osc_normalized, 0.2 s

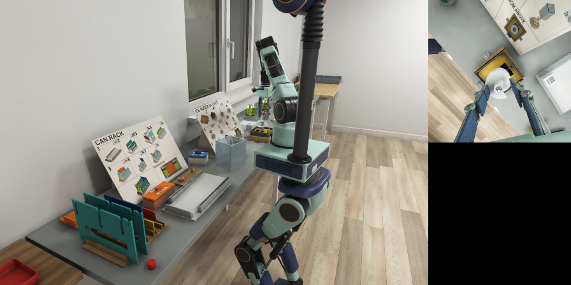R 398 -449 161, 1 1 -100, 98 -21 1, 52. Base. Camera -424 1069 620, 59 -73 -35, -78 -62 -2

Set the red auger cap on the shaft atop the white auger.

[0.000, 0.000, 0.036, 0.000, 0.000, 0.000, 0.25, 0.000, 0.000, 0.000]
